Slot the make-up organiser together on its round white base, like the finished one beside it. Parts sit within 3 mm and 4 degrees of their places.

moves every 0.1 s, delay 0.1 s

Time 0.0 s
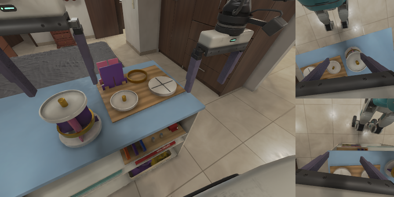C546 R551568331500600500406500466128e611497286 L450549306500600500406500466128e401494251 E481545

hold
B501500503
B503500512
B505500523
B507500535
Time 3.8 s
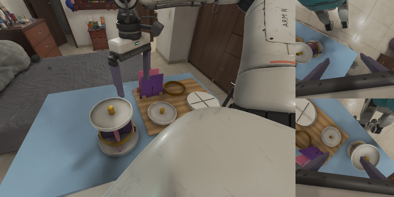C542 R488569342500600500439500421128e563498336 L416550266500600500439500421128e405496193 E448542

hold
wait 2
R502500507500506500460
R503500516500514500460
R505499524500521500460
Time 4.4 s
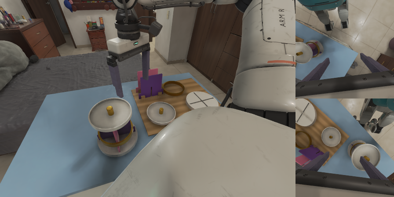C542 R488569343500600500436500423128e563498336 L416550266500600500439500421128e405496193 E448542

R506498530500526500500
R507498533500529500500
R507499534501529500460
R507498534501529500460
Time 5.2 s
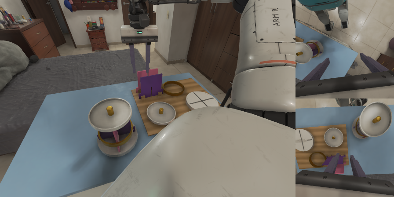C542 R493568370500600499400500496039e560498337 L416550266500600500439500421128e405496193 E448542

R506499534501529500500
R507500534501529500500
R507501533501529500500
R507503533501529500500
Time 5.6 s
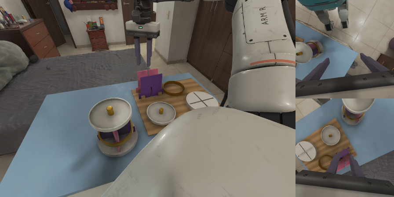C542 R496567385500600499408500540039e554498338 L416550266500600500439500421128e405496193 E448542

R506505533500529500500
R506509532500529500500
R506514529501528500500
R504518522501526500500
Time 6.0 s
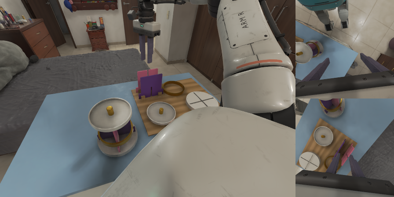C542 R499570399500600499435501576039e545501341 L416550266500600500439500421128e405496193 E448542

R503521515501523500500
R501521508501516500500
R500518503501509500500
R500510500
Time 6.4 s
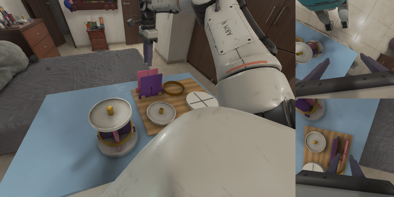C542 R501578406500600500464500593039e540506343 L416550266500600500439500421128e405496193 E448542

R500503500
hold
hold
R501509500
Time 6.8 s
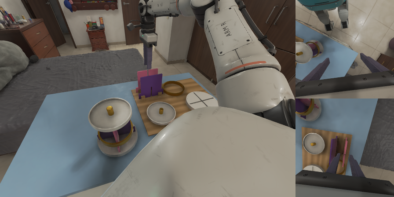C542 R501581407500600500467500594039e541506344 L416550266500600500439500421128e405496193 E448542

R501520500500501501500
R501527500
R500528501
R500524500
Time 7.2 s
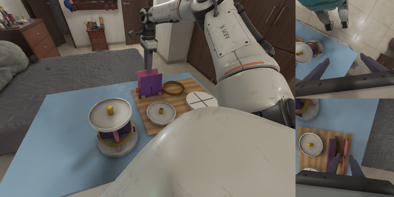C542 R501590407500600500468500595039e542509344 L416550266500600500439500421128e405496193 E448542

R500517500
R500509500
hold
hold
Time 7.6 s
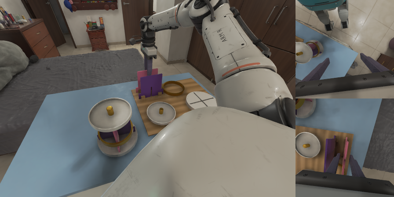C542 R501596407499600500468500595039e542511346 L416550266500600500439500421128e405496193 E448542

hold
R500500500500500500461
hold
hold
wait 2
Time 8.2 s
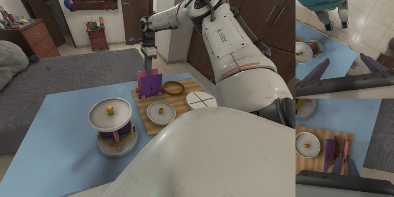C542 R501596407499600500468500595009e542511346 L416550266500600500439500421128e405496193 E448542

hold
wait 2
R500488500
R502475501
R509463504
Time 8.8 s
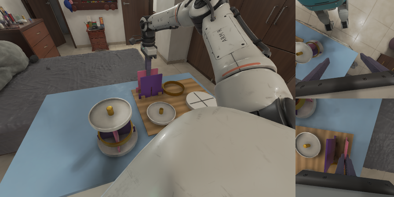C542 R501595406499600500468500595006e542511345 L416550266500600500439500421128e405496193 E448542

R520459508
R534466510
R546478511
R552486508
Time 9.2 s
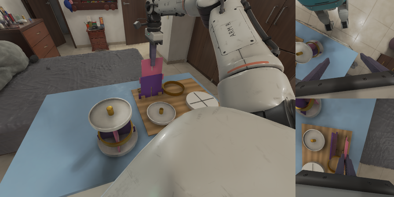C542 R512578410499600500468500595006e549507343 L416550266500600500439500421128e405496193 E448542

R554489504
R554491498e538503493
R554493493e542505490
R550496487e544506487
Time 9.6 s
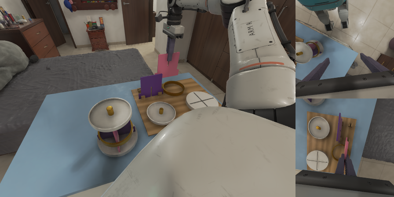C542 R533573412499600500468499595006e561507341 L416550266500600500439500421128e405496193 E448542

R546498483
R540500481e538507483
R534501479e531500481
R531501477e526491477
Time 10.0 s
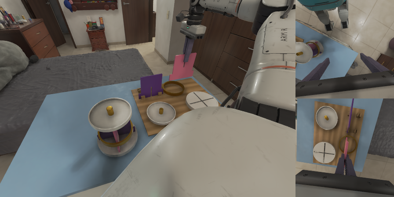C542 R553573405499600501468499595006e580511334 L416550266500600500439500421128e405496193 E448542

R532502473e526487473
R533503468
R532507463
R531512458499501499500
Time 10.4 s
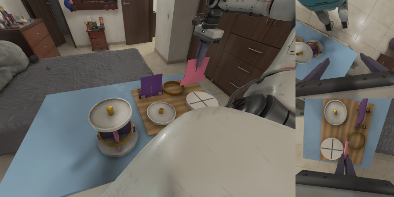C542 R567574394499600501468499595006e593507322 L416550266500600500439500421128e405496193 E448542

R525517460
R517521468
R509522480
R504520492
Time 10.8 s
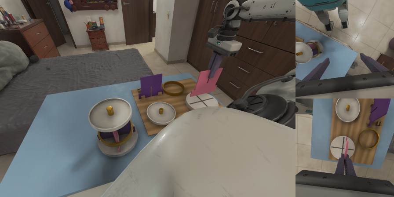C542 R578582377500600501468499595006e602503306 L416550266500600500439500421128e405496193 E448542

R501514498
R500506500
hold
hold
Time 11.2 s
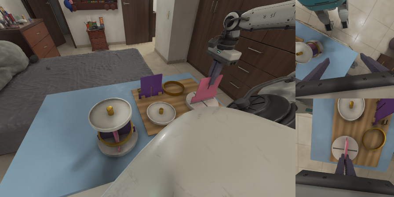C542 R579588375500600500468500595006e603503306 L416550266500600500439500421128e405496193 E448542

hold
R499502501500499500500
R499505501
R499506501
R499507500
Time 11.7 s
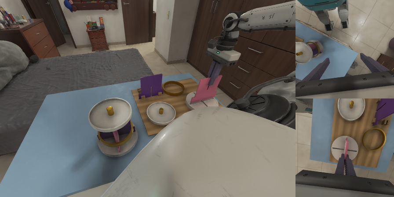C542 R579590375500600500468500595006e603504306 L416550266500600500439500421128e405496193 E448542

R500507500
R500506500
R500505500
R500505500
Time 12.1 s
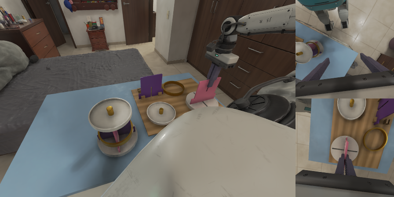C542 R579592375500600500468500595006e603505307 L416550266500600500439500421128e405496193 E448542

R500504500
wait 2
R499502500500500500533
R499501500
hold
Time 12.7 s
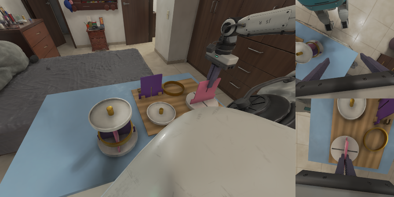C542 R579593375499600500468500595006e603505307 L416550266500600500439500421128e405496193 E448542

hold
hold
hold
hold
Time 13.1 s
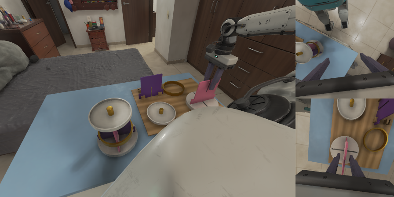C542 R579593375499600500468500595039e603505307 L416550266500600500439500421128e405496193 E448542

hold
R500489500
R499477500
R493466502
R484463505
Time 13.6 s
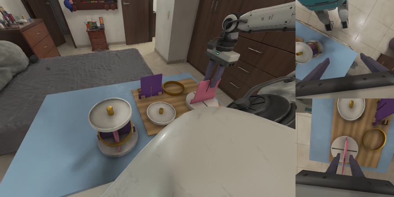C542 R578588375499600500468500595039e603503306 L416550266500600500439500421128e405496193 E448542

R470472508
R458484511
R452491514
R451494514
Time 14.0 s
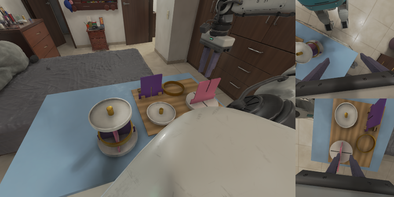C542 R566576379500600500468500595039e598501311 L416550266500600500439500421128e405496193 E448542

R451496513
R451497513
R451498514e471502527
R450499514
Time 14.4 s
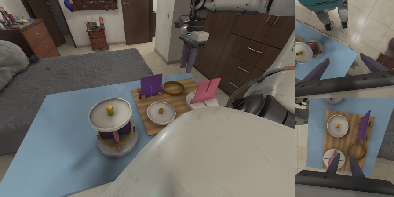C542 R545574384500600499468501595039e589504324 L416550266500600500439500421128e405496193 E448542

R450500514
R451502514
R455506513
R461511511
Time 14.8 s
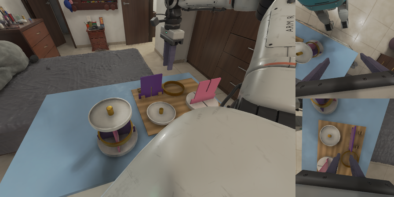C542 R523574390501600499468501595039e572502334 L416550266500600500439500421128e405496193 E448542

R476515507
R490516503
R497509501
R499503501501500500500
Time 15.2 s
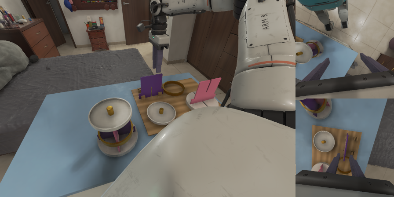C542 R512580393500600499468501595039e562502338 L416550266500600500439500421128e405496193 E448542

hold
hold
R500509500
R500519500
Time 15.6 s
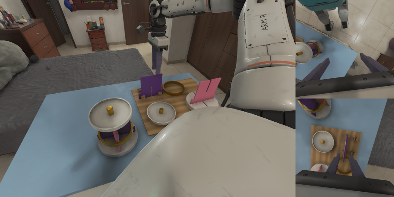C542 R512581393500600500468500595039e562502339 L416550266500600500439500421128e405496193 E448542

R500527500
R499528500
R500524500
R500517500
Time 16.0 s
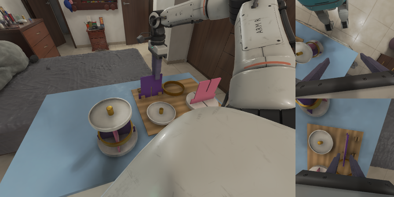C542 R512591393500600500468500595039e561505340 L416550266500600500439500421128e405496193 E448542

R500509500
hold
hold
hold
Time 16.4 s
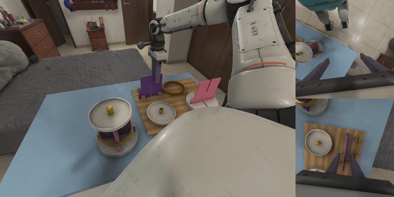C542 R512596393500600500468500595039e561507341 L416550266500600500439500421128e405496193 E448542

R500500500500500500461
hold
hold
hold
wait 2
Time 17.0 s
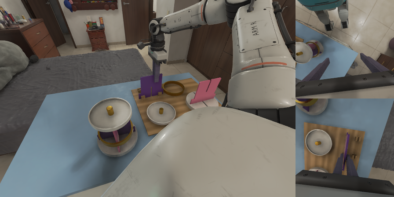C542 R512596393500600500468500595006e561507341 L416550266500600500439500421128e405496193 E448542

hold
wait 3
R500489501
R500477501500501501500
R501465499500505501500
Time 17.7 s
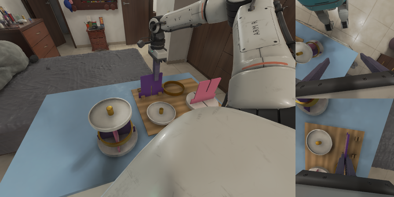C542 R512593393500600500468500595005e561506341 L416550266500600500439500421128e405496193 E448542

R503460499500510500500
R508461497500514500500
R513464495500517500500
R518468493500518500500
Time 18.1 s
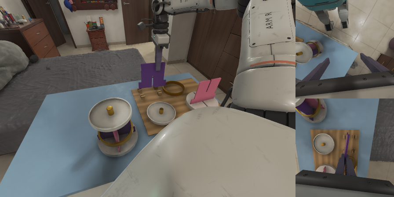C542 R514576393499600500484500599005e563501337 L416550266500600500439500421128e405496193 E448542

R522471492499518499500
R525473491499518499500
R527475491500517500500
R529477490500517500500
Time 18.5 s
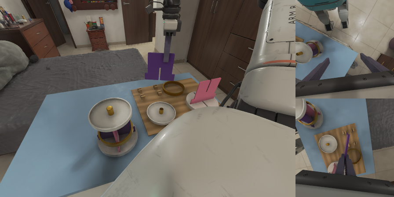C542 R524564389500600500512500599005e570496331 L416550266500600500439500421128e405496193 E448542

R530479490499518499500
R530481490499518499500
R531482489500518500500
R532483489500517500500
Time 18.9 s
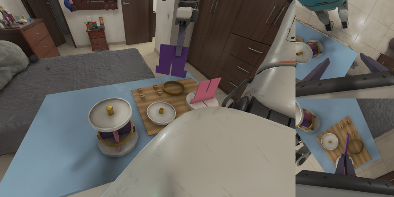C542 R538555385500600500539501592005e579494324 L416550266500600500439500421128e405496193 E448542

R532484489500517499500
R532485489500518499500e512491480
R533486488500518499500
R534488488500517500500
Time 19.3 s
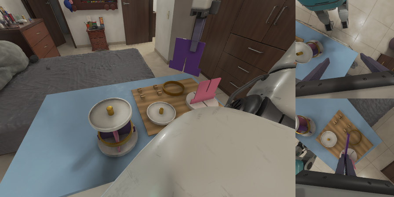C542 R552548380500600500562500578005e587492315 L416550266500600500439500421128e405496193 E448542

R534490489499517500500
R535491489499518499500
R535493488500518499500
R535497488500518499500
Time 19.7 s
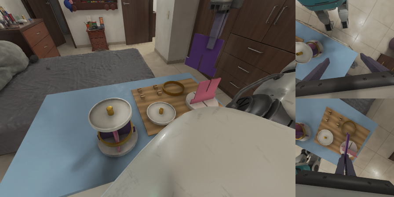C542 R567544375500600499581501558005e592490307 L416550266500600500439500421128e405496193 E448542

R534503488500517499500
R525510491500515500500
R515516495500512500500
R507517498500507499500
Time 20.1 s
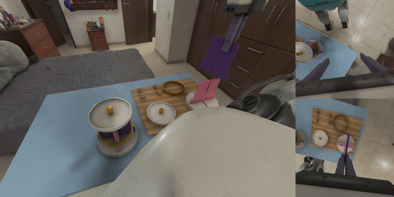C542 R580548370500600499594501535005e598491298 L416550266500600500439500421128e405496193 E448542

R502515499
R500509500500501500500e505507501
hold
hold
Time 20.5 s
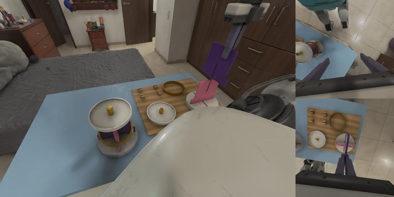C542 R581552370500600499595500532005e599492298 L416550266500600500439500421128e405496193 E448542

hold
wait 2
R499502499
R499505498501499500500
R499507498
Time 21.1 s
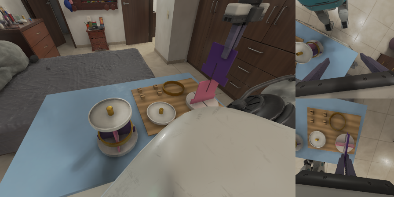C542 R581553370500600499595500532005e600493298 L416550266500600500439500421128e405496193 E448542

R500507499
R500508500
R500509500
R500511500
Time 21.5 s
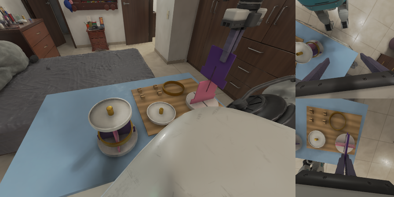C542 R581556369500600500594500533005e601494297 L416550266500600500439500421128e405496193 E448542

R500514500
R500519500
R500523500
R500525500
